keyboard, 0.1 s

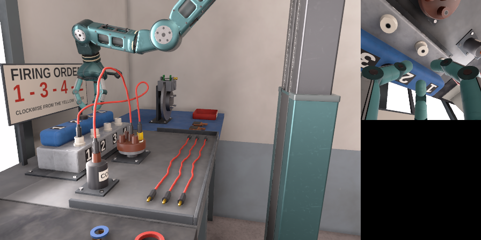R -302 150 863, 1 96 -27, -2 -27 -96, 33, tips 0 -24 153, 23 13 153, -21 12 152. Base. Camera 1130, 0 22 98, 100 -2 0

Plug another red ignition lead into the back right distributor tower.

> d13 w23 i3 e1 l1 x1 index -1 -1 -1
